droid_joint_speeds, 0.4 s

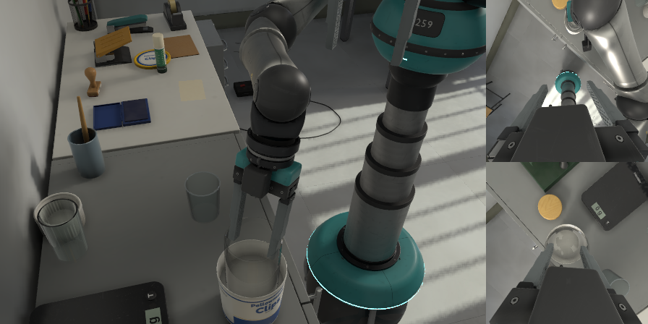R joints 74 11 -59 55 52 -90 35, 590 -79 170, 25 -1 -97, 0 -100 1, 54. L joints 128 10 -102 73 -53 97 -118, 401 -22 410, 0 0 -100, 0 -100 0, 80. Torso joints 295. Camera 961 126 686, -65 -39 -65, -51 86 0

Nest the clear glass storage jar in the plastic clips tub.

[-0.19, -0.04, -0.04, -0.13, -0.10, 0.25, -0.04, 0.28, 0.00, 0.00, 0.00, 0.00, 0.00, 0.00, 0.00, 0.00, 0.000]
